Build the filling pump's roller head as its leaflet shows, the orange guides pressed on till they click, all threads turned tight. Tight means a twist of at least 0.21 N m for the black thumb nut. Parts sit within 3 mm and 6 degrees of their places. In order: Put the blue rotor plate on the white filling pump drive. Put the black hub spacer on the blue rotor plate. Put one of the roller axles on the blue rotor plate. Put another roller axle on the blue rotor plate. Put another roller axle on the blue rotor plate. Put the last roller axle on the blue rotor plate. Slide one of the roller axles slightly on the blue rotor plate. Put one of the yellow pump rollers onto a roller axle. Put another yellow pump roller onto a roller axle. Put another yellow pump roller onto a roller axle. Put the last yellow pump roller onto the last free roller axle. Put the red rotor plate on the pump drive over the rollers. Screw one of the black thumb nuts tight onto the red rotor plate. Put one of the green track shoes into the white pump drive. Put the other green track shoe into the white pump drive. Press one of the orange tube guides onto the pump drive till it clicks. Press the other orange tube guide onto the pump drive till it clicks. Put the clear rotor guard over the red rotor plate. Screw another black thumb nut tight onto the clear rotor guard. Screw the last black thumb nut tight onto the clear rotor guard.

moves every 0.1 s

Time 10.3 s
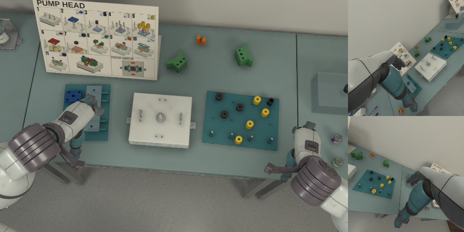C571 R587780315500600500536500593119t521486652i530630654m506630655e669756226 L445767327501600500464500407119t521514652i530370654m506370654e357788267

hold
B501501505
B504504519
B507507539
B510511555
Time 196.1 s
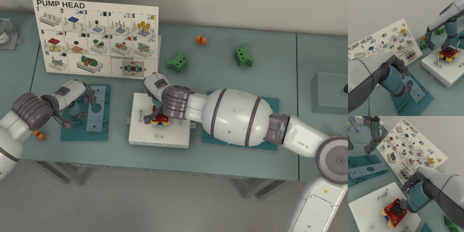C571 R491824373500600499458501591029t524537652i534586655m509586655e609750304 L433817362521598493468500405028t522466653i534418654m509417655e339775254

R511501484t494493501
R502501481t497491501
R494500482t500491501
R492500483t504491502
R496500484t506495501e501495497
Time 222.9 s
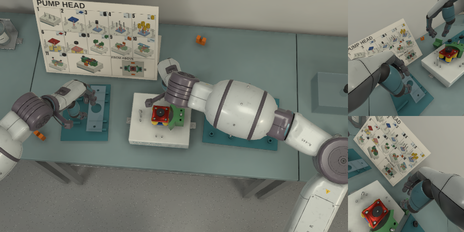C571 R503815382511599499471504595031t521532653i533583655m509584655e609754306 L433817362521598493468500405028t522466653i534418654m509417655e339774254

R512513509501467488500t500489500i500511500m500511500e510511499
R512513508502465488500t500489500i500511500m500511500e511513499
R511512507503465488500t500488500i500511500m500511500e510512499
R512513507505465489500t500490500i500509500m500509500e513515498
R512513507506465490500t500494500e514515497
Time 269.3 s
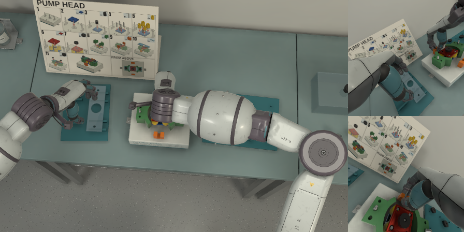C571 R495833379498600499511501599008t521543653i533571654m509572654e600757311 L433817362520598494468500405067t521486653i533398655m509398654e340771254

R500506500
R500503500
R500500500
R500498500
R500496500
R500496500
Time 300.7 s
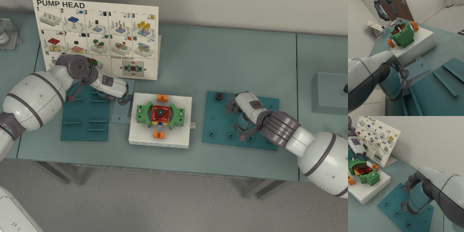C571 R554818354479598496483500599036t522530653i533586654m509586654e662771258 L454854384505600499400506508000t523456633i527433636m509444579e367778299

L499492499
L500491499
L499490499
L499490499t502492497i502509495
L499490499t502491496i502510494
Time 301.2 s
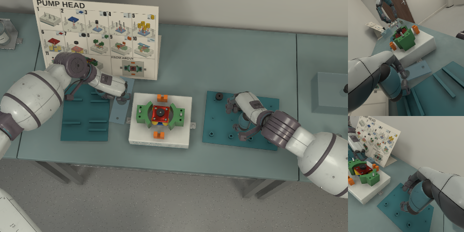C571 R554818354479598496483500599036t522530653i533586654m509586654e662771258 L453850383505600499400505508000t523456633i527432636m509444579e366776298

L499493499t502489495i502511493
Lt503488494i503512492
L500499500t503487494i503514491
Lt503486493
Li499514490
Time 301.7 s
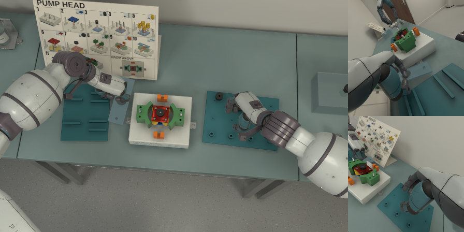C571 R554818354479598496483500599036t522530653i533586654m509586654e662771258 L453848383505600499400505508000t524455633i530433637m509444579e366775297

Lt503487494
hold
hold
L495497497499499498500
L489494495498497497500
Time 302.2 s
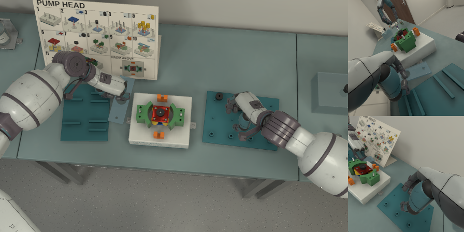C571 R554818354479598496483500599036t522530653i533586654m509586654e662771258 L453847383506600499401506508000t522455633i528432637m509444579e366775297

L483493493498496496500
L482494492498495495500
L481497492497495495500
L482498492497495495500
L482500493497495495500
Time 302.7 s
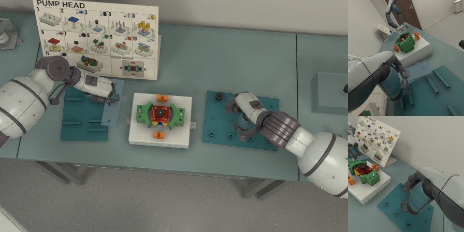C571 R554818354479598496483500599036t522530653i533586654m509586654e662771258 L444845379514599495401514499000t524452632i529437633m509444579e358778289

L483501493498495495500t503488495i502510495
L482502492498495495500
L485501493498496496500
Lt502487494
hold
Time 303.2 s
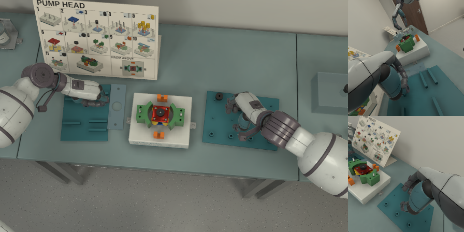C571 R554818354479598496483500599036t522530653i533586654m509586654e662771258 L437845375522597494403521492000t523451633i528437634m509444579e353781282

L501501501500500500500
Lt502491495i501507496m500499498
Lt502496497i501503498m500499497
Lt501500499i500499500m500499497
Lt501501499i500498500m500500501
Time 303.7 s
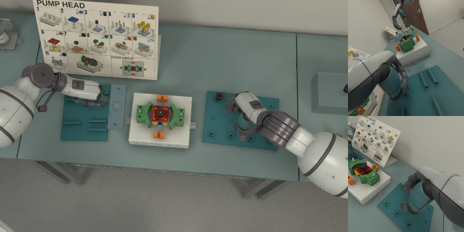C571 R554818354479598496483500599036t522530653i533586654m509586654e662771258 L437845376522597494403521492000t523452632i528436634m509443576e353781282

L504501501500500502500t501502500i500496501m500501504
L508503502501500505500t500506500i499491501m500501507
L512504502502501508500t500510501i498487501m500501509
L513505502502501510500i499488500m500503511
L513505502502501511500i499493500m500501510
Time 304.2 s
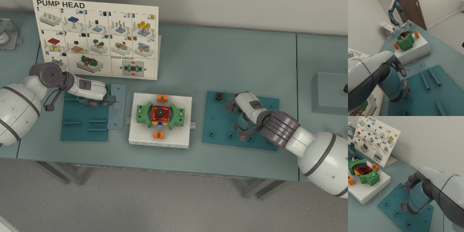C571 R554818354479598496483500599036t522530653i533586654m509586654e662771258 L441847376512599495401512493006t524461633i527423635m509445586e355778285

L513505502502501511500i500498500
L511508501502501511500
L512509502503500510500t501500500i500501500
L510511501502500507500
L507511501t501499500
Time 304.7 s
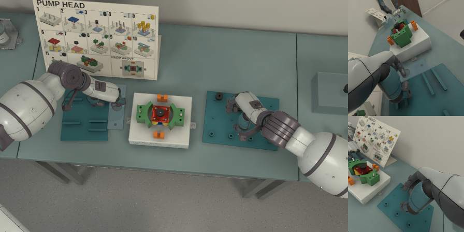C571 R554818354479598496483500599036t522530653i533586654m509586654e662771258 L446851377495600499400495494008t524463633i527421635m509446593e361772291

L503511501t500499500
L501509501i500501500
L501505500
hold
hold
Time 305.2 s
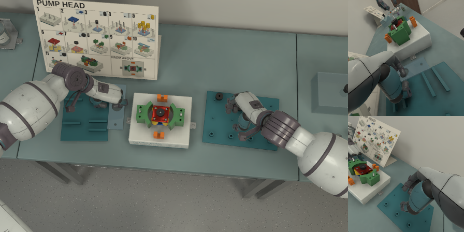C571 R554818354479598496483500599036t522530653i533586654m509586654e662771258 L447855378495600499400495494007t524462633i527422635m509446593e362773292

hold
L501501499
Lt500496500i500504500
L501501499i500505500
Lt500496500i500505500
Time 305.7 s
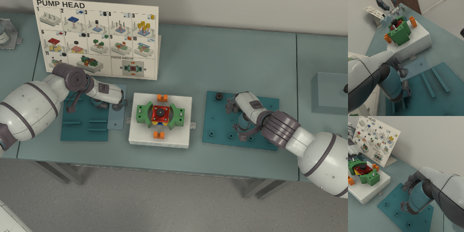C571 R554818354479598496483500599036t522530653i533586654m509586654e662771258 L447855377495600499400495494003t524460633i527425635m509446593e362773292

Lt500497500i501505500
Lt500497500i501505500
Lt500497500i501505500
Lt500496500i500505500
Lt500500499i500501500
Lt501496498i501503498m500500498
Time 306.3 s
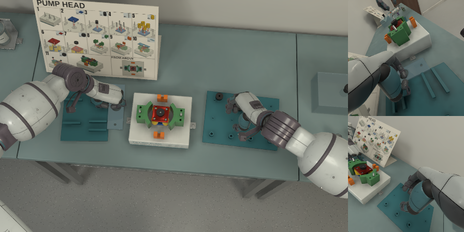C571 R554818354479598496483500599036t522530653i533586654m509586654e662771258 L448855377495600499400495494000t524457634i527432636m509446593e362773292

Lt501493496i501507495m500501496
Lt502490495i502509494
Lm500500496
L501499500t501490496i502510495m500500496
L501496500m500500496
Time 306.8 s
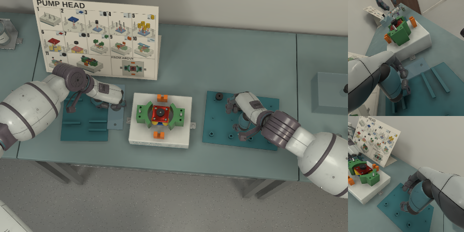C571 R554818354479598496483500599036t522530653i533586654m509586654e662771258 L448855377495600499400495494000t524456633i528432635m509446587e362773292

L501494500m500500496
L501492500
L500492498i502510494m500500496
L499492496
L496494495m500499497
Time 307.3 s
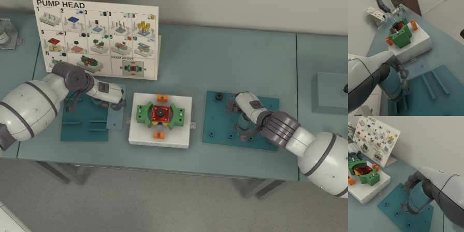C571 R554818354479598496483500599036t522530653i533586654m509586654e662771258 L448852376495600499400494494000t524456633i528432636m509446581e361772291

L492496494
L487499495
L484500496t502491496m500499498
L483501497
L483502498
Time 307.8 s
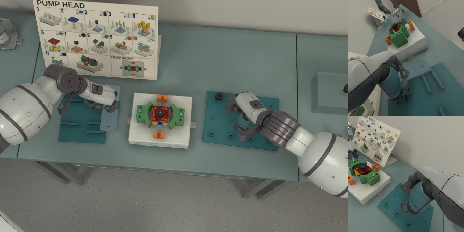C571 R554818354479598496483500599036t522530653i533586654m509586654e662771258 L442851374495600499400495494000t524456633i528432636m509444579e358772287

L483503499
L485503499
L487503500
L491503500
L494502501
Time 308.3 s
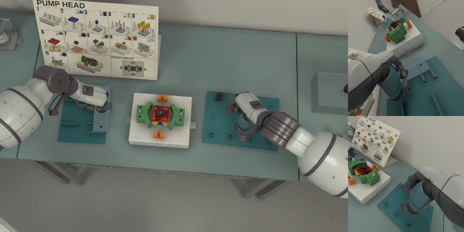C571 R554818354479598496483500599036t522530653i533586654m509586654e662771258 L435852374495600499400495494000t524456633i528432636m509444578e355774284

hold
L499503500
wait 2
L500501500t501495498i501505497
Lt500500501i500501500
L500500500t500501500i500499500
L500499500
L500493500t500502500i500498500
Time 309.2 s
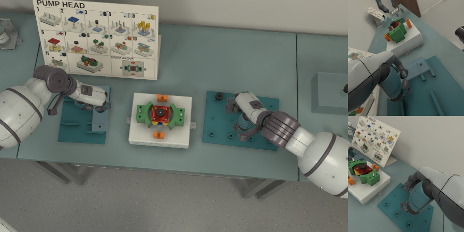C571 R554818354479598496483500599036t522530653i533586654m509586654e662771258 L434851374495600499400494494000t524457633i528431636m509444578e355774284

L500485500t500502500
L497474500t500505500i499494500m500501502
L494469500t500506500i498492500m500501507
L492470500t500504500m500499508
L492476501t500501500m500500507
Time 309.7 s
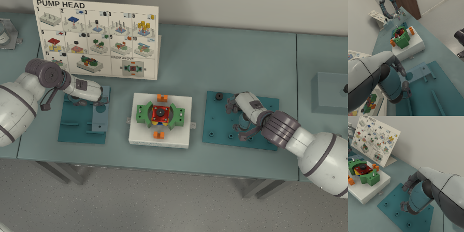C571 R554818354479598496483500599036t522530653i533586654m509586654e662771258 L432839374495600499400495494008t524463633i527423636m509444585e354770281

L494487501t500499500m500500507
Lm500501506
L500500500i500500499m500501505
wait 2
Lt500501501i500498502m499500501
Lt500508510i499487513m499498514
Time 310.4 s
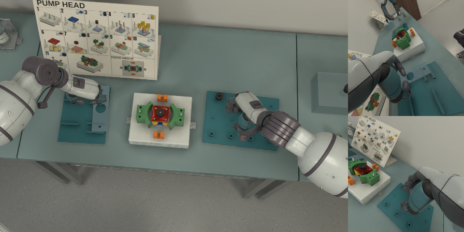C571 R554818354479598496483500599036t522530653i533586654m509586654e662771258 L431836374495600499400494494007t524462633i526423635m509446593e354769281

Lt500527519i500468520m498488538
Lt499543518i505456516m499454557
Lt501542509i505463505m501429546
Lt499526500i507481498m502437522
Lt498511498i504493498m502468502
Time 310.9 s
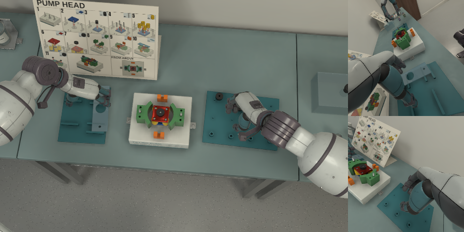C571 R554818354479598496483500599036t522530653i533586654m509586654e662771258 L431836374495600499400494494103t524507654i530374655m508392655e354769281

Lt497504499m501488499
hold
hold
hold
L506498503500501499500t500493501i500504501m500505500
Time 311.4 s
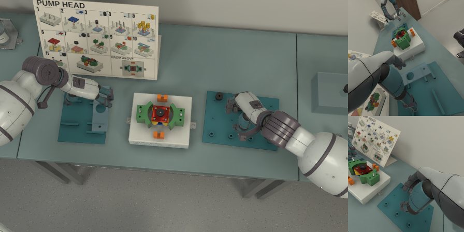C571 R554818354479598496483500599036t522530653i533586654m509586654e662771258 L431836374495600499400495494119t521513652i533370654m509370654e354769281

L513496506500503498500t500489501i500507501m500508500
L519494508500505496500t500487501i500510501m500511500
L520494509500505496500t500488500i500510500m500511500
L516494508501504496500t500489500i500510500m500511500
L512496505t500489500i501510500m500511500
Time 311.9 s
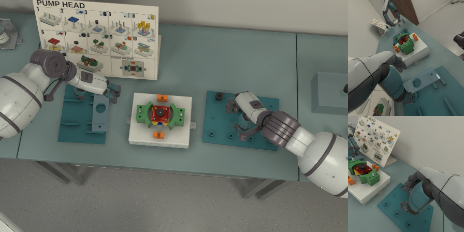C571 R554818354479598496483500599036t522530653i533586654m509586654e662771258 L439834378501600500400501501088t522494653i533386655m509387654e359769287

L506498502500501499500i501510500m500511500
Lt500494500i500511500m500505500
Lt500496500i500504500m500505500
Li500504500m500504500
Lt500497500i500501500m500503500
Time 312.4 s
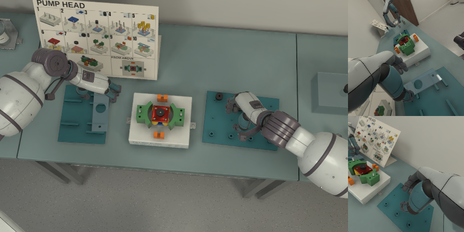C571 R554818354479598496483500599036t522530653i533586654m509586654e662771258 L441833378501600499400501502070t522487653i534396655m509396654e359769288

Lt499500500i500501500m500501500
Lt500498500i500501500m500501500
Lt500501500
hold
Lt500501500
hold
L499504498
L499510494
L498519490500499499500
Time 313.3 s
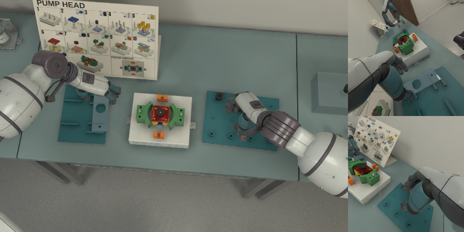C571 R554818354479598496483500599036t522530653i533586654m509586654e662771258 L440836377501600499400501502068t521486653i534398655m509398654e359769287

L498525488500498499500
L498528489
L499525493
L500519497
L500513499
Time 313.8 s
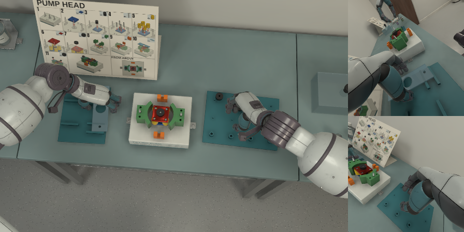C571 R554818354479598496483500599036t522530653i533586654m509586654e662771258 L440847373502600499400502500068t521486653i534398655m509398654e356773285

L500508499
hold
hold
hold
Lt500497500i500503500m500503500
Lt500495500i500505500m500505500
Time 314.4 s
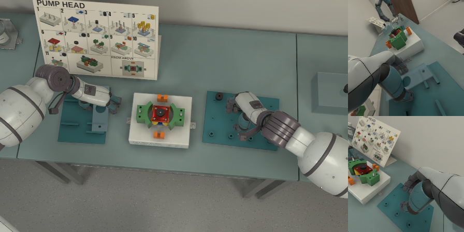C571 R554818354479598496483500599036t522530653i533586654m509586654e662771258 L440849373502600499400502500065t521485653i534399655m509399654e356774285

Li500505500
Lt500496500i500505500m500505500
Lt500496500i500505500m500505500
Lt500496500i500505500m500505500
Lt500496500i500506500m500505500
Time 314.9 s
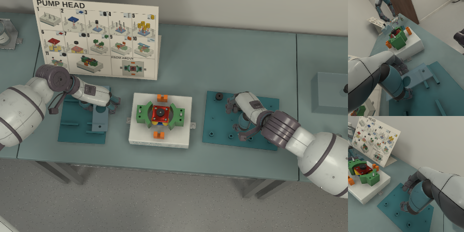C571 R554818354479598496483500599036t522530653i533586654m509586654e662771258 L440849373502600499400502500053t522480653i534407655m509407655e356774285

Lt500497500i500502500m500501500
Lt501488499i499505499m500505499
Lt501478496i499509498m500508497
Lt502476495i499511498m500510497
L500495500500499500500t502475495i499513498m500512497
L500485500500498500500e498499497
L502472500500493500500m499513497
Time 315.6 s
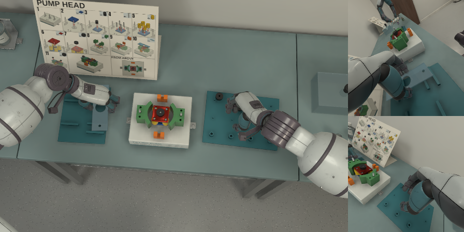C571 R554818354479598496483500599036t522530653i533586654m509586654e662771258 L440845373502600499400502498050t522478653i534407655m509407654e355774284

L504459499500485500500
L510450498500476500500
L518445496501470500500
L527449494501468500500
L534458492501468500500
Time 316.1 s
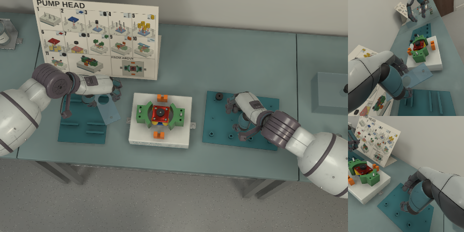C571 R554818354479598496483500599036t522530653i533586654m509586654e662771258 L446823372501600500409501459050t522478653i534407655m509408654e353763276

L538470492500469500500
L540479492500470500500
L541485492501471500500
L543490491501472500500
L544493490501473500500
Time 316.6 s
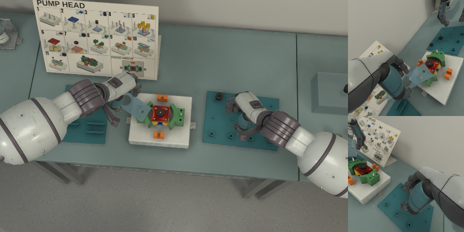C571 R554818354479598496483500599036t522530653i533586654m509586654e662771258 L469812367501600499446500416050t522478653i534408655m509408654e362741275

L545495490501473500500
L547497490501474500500e547462520
L547500491500475500500e542482529
L541506492500480500500e533499533
L530511495500485500500e525506529
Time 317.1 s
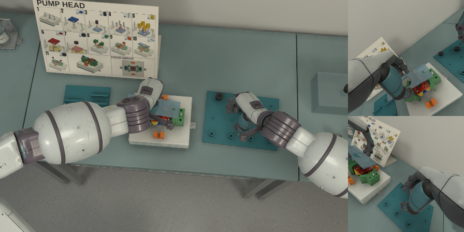C571 R555818354479598496483500599036t522530653i533586654m509586654e662771258 L489812362501600499481499402050t522478653i534408655m509408654e383726286

L517512497501490500500e515508521
L508511498500494500500e507509514
Le501506506
hold
hold
hold
